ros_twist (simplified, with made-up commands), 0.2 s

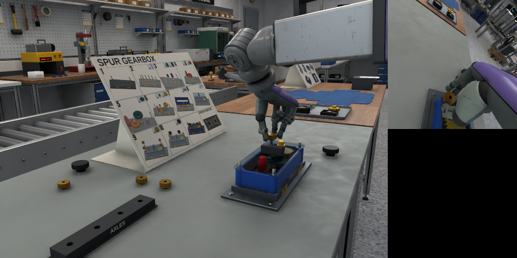R 682 -100 926, -1 0 -100, -4 -100 0, 25, tips 15 27 121, 24 66 123, 7 66 122, -8 29 66, -17 31 57. Base. Camera 206 507 1137, 77 -59 -25, -62 -79 -2

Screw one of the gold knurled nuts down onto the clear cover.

twist: {linear: {x: 0.000, y: 0.002, z: 0.000}, angular: {x: 0.01, y: 0.00, z: 1.96}}
gripper: {position: 0.031}
thumb: {thumb_x: 0.001, thumb_y: 0.003, thumb_z: 0.006}
index: {index_x: 0.000, index_y: 0.000, index_z: 0.000}
middle: {middle_x: 0.000, middle_y: 0.000, middle_z: 0.000}
ring: {ring_x: -0.005, ring_y: 0.005, ring_z: 0.015}
little: {little_x: -0.005, little_y: 0.005, little_z: 0.045}
cmd_vel: {linear: {x: 0.000, y: 0.000}, angular: {z: 0.00}}
